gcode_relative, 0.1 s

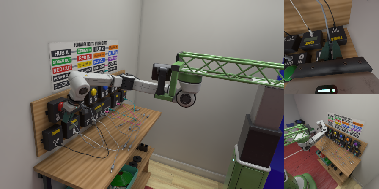R 887 384 258, 42 0 -91, -1 100 0, 13. Base. Camera 210 1095 753, 32 -89 -33, -92 -37 9

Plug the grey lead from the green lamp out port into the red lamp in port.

G91 G1 X0.0 Y0.0 Z0.0 A0.0 B0.0 C0.0 S0.3
